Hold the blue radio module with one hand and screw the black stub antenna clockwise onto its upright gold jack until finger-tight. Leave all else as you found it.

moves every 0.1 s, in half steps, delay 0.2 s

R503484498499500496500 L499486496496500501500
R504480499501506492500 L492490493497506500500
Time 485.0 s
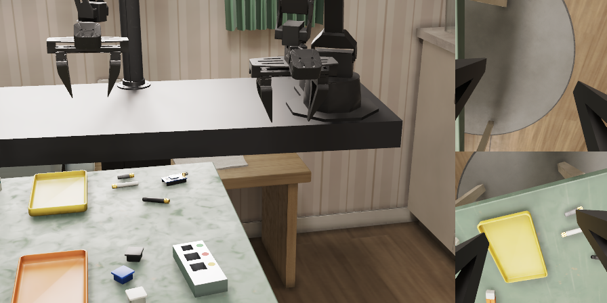C521 R432595571499600501599501512066 L527600543501600502599499511066

R504472499505514486497 L481496492499518498495
R507470500513530478500 L462504489502536499500
R509470498523548470497 L441512484502556499497
R513468498531562464500 L424516482502572499500
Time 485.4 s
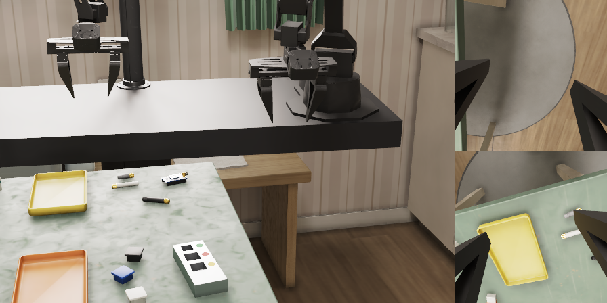C521 R432595572500600503600499509063 L526600543501600502600498507061

R515470496535570464500 L413518480503580498496
R516470498539572466500 L408518481504582499500
R517470500542572469495 L406518481503582500496
R517470500543574470500 L406518481501584502500
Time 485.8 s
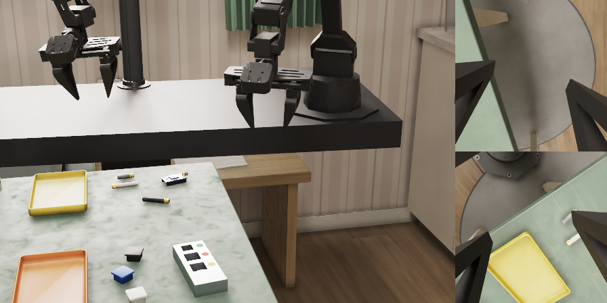C521 R433595572518597517596487474060 L515605541504600505594498467054

R519470498544574472500 L406516481501584502497
R518470497544574475500 L406518481501584502500
R516470495545572476497 L406518481500582503496
R514470495538562481500 L404520479498582504500
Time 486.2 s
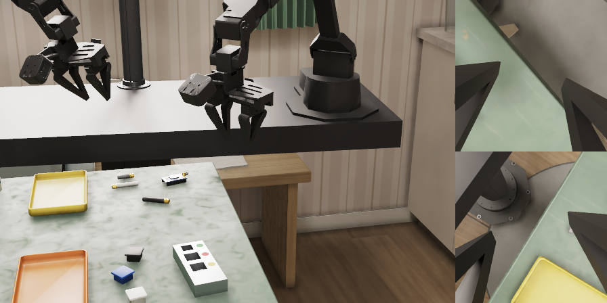C521 R436595572539587529575488434055 L501609539506600506568500427047

R511470494530548483500 L403520480498582504497
R509468496518532487500 L403522480497580502500
L406524481495576504500
L410528480495566504500
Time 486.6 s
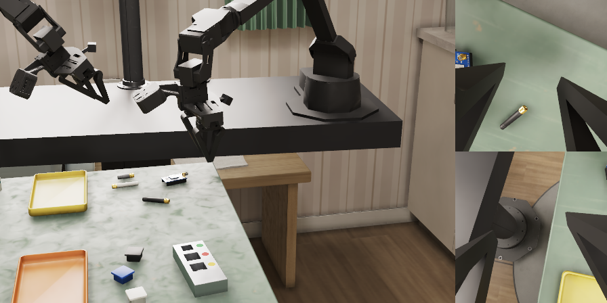C521 R437595572554578532549501413052 L487615536507600504527502404040

L418530481494556505500
L432528483495542504500
L448520487495530504500
L464508489495518504500
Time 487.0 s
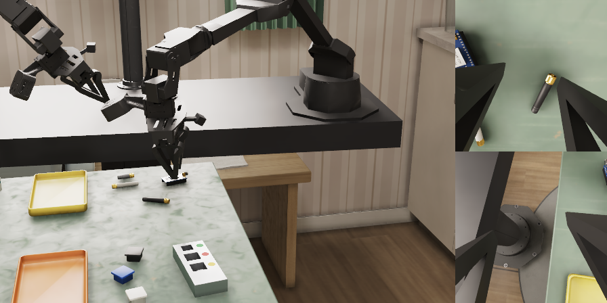C521 R438595572557576531545503411052 L473622534507600501490502401040

L480496493
hold
hold
L491486492497502502493
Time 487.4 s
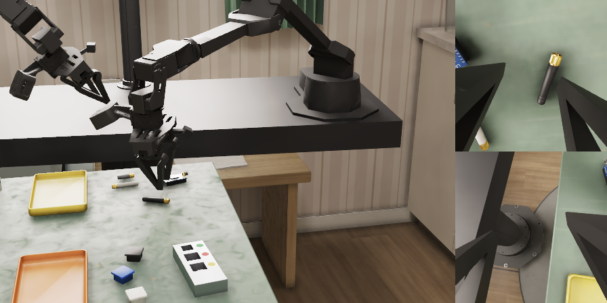C521 R438595572557576531545503411052 L468626534507600500480501402040

L488494487498500504500
L484506479498500504494
L482514476
L484518475
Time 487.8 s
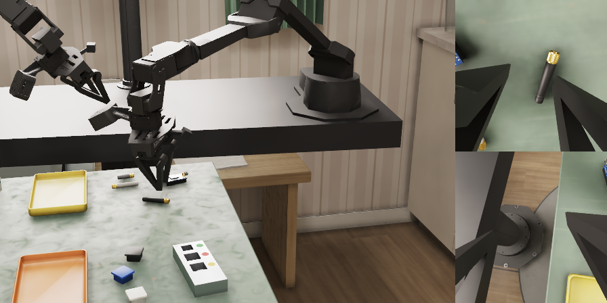C521 R438595572557576531545503411052 L468627533506600500480501402028

L487518480
L492516486498498504500
L496506491
hold
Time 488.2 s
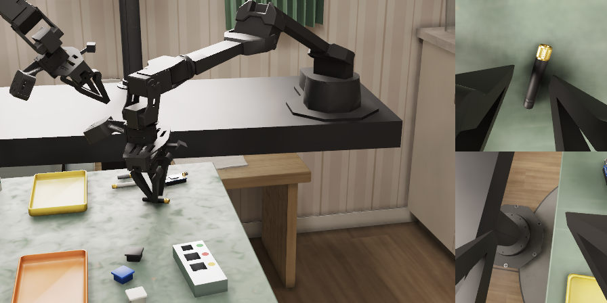C521 R438595572557576531545503411052 L466633531506600500480502402028

hold
L494490492495500504474
L493482490
L493482490494500505500
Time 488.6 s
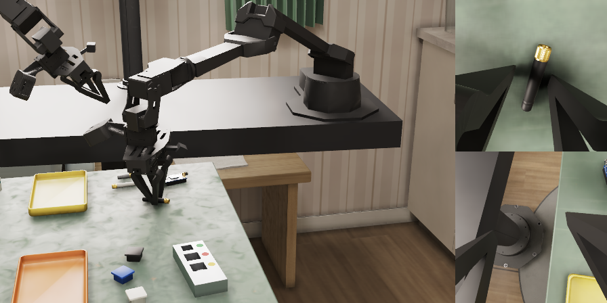C521 R438595572557576531545503411052 L466633530506600500480501402026

hold
hold
hold
L496460495
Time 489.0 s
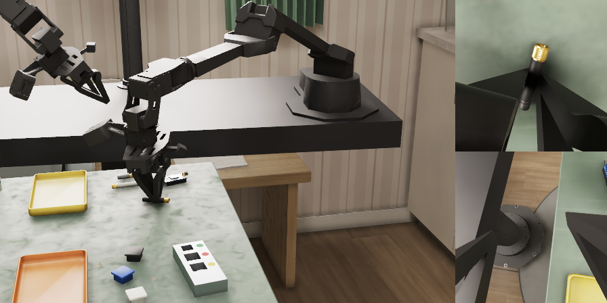C521 R438595572557576531545503411052 L465633530505600499480500402007

L500440500496500505500
L510410507503504510500
R505474496498502494500 L521380514510508520500
R518486491 L534356519524516535500
R537500482499500496500 L548354524536522548500
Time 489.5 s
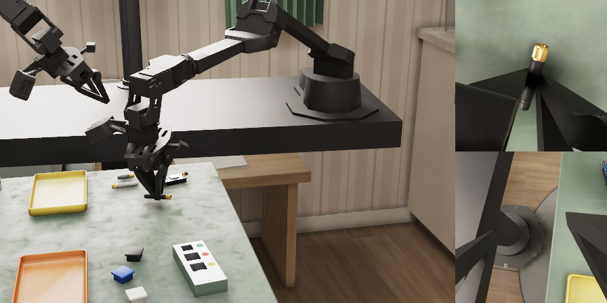C521 R438595572557576531545503411052 L466631532505600502479503402007

R565518466 L554366529546526558500
R588534457499498496500 L552384533549526566500
R604540449498496494500 L542420536550526570500
R610542447497496492500 L532450536551526574500
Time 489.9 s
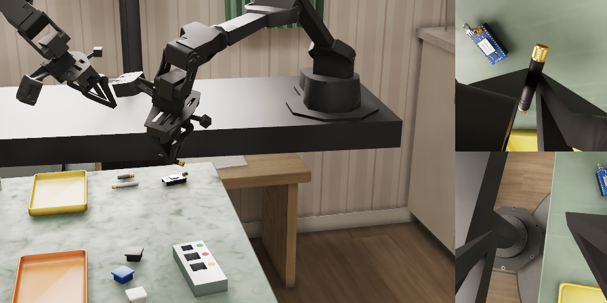C521 R443598568557576531545503411052 L474615537484595526463519409007

R606544448496496491500 L524466535548524577500
R594546452496498491500 L523474530547520580500
R576550461 L523484528544514582500
R560552470 L524480525542508583500
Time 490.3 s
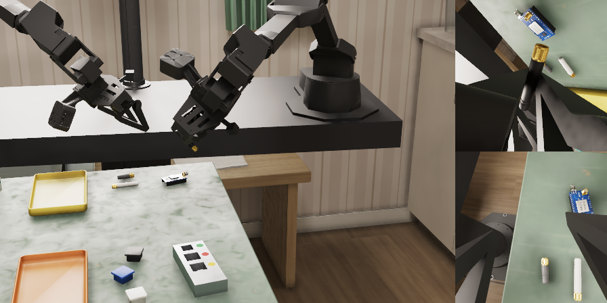C521 R459607560558575531546501411052 L480609543457572555441524423007

R550550477498498497500 L524476522538500584500
R544546482 L523476518536494581500
R536534485 L520478513528492567500
R527520490 L515482506520490550500
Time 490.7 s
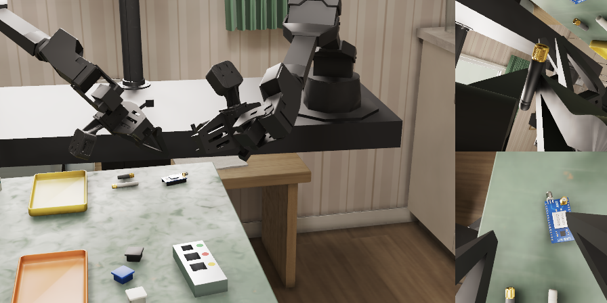C521 R467618555558575531547501412052 L484608547436532570429511430007

R521504492 L508484504513494530500
hold
hold
hold
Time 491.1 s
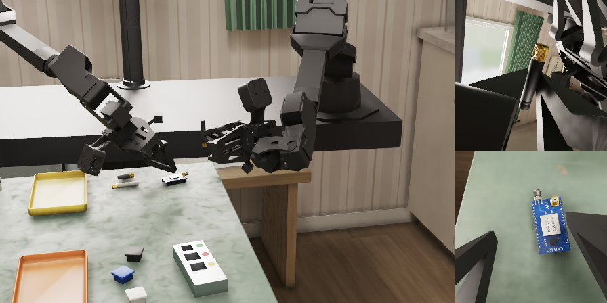C521 R470625554558575532547501412052 L486607548428507569431501428007

R509488486502506493496
R508496474507512492494
R506504468507514492500
R504508465504512492500
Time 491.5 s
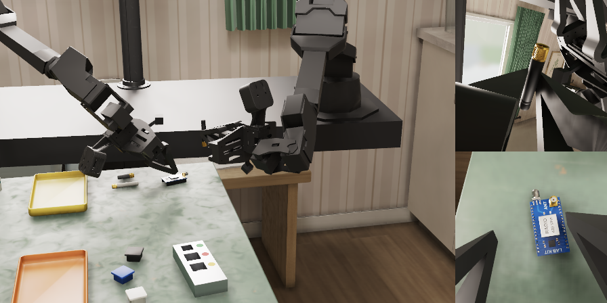C521 R470625554559574532546502411047 L486607548428505569431501428007

R507506472
R508502484
R511496492
hold
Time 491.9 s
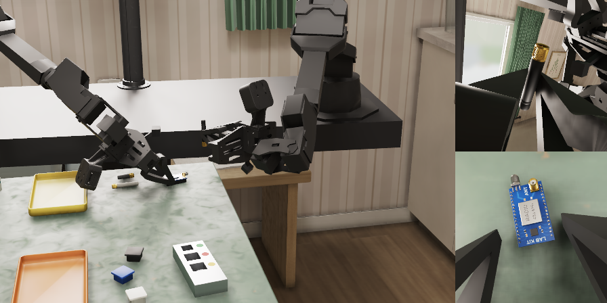C521 R470629550561572531541504409046 L486607548428505569431501428007

hold
R509492496498500497500
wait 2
R509484496496500495460
R511476494496500495460
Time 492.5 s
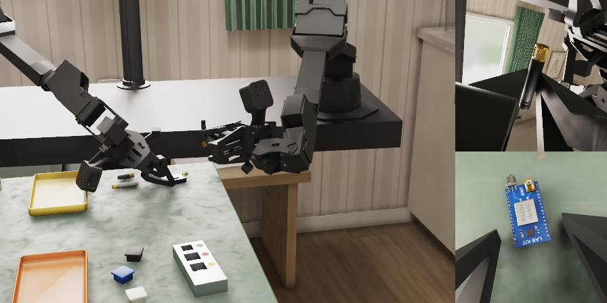C521 R470629549562572531541504409047 L486607548428505569431501428007

R510472493495500494473
hold
hold
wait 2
R510460493 L493480500496496505500
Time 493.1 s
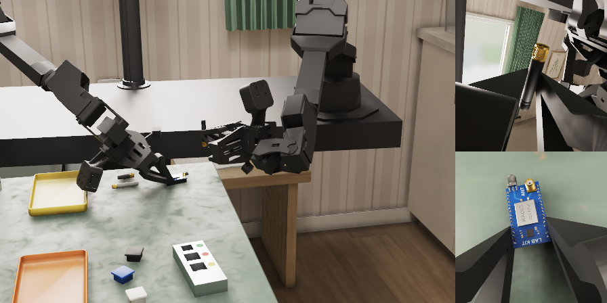C521 R470629549562572531541504409024 L486607548428505569431501428007

R509446496494502492500 L485470504495494506500
R506430495 L474462509496492508500
R505412496494500492500 L465454514496492511500
R508394494 L457464522497496510500
R511388494 L455480526499500508500
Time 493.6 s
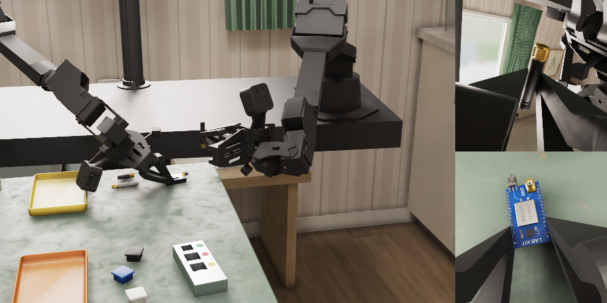C521 R470629550562572531541504409024 L485608549426503567433502426007

R511394492 L456490525499504506500
R513404490 L462490519496506505500
R513418490 L471498512
L481504504497504502500
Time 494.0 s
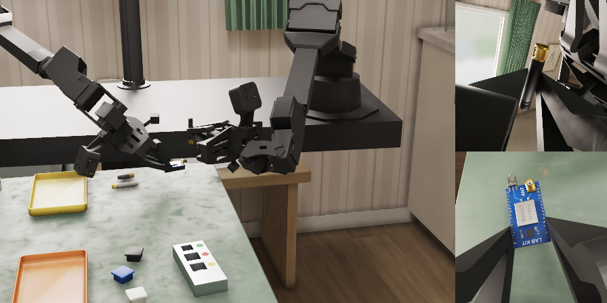C521 R470622550562572532541505409024 L479607553425500567433501425007

L489504498
L494500495
L496494495498500501500
hold
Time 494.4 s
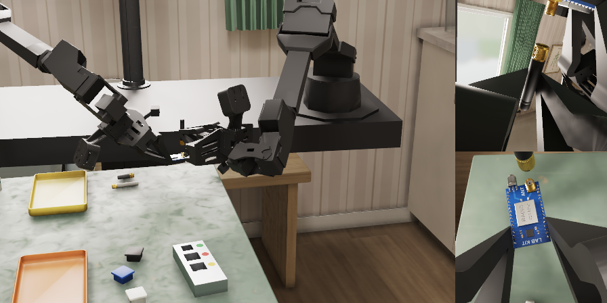C521 R470619550562572532541505409024 L476609555427500569431501427007

hold
L496494498
L496500498500500503500
L496506501
L496506501500500503500
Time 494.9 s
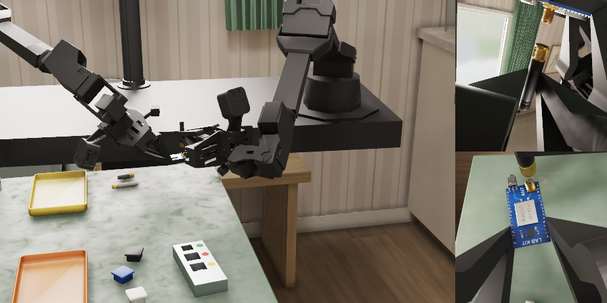C521 R470619550562572532541505409024 L476609555427500569431501427007

L494500499500500503500
hold
hold
hold
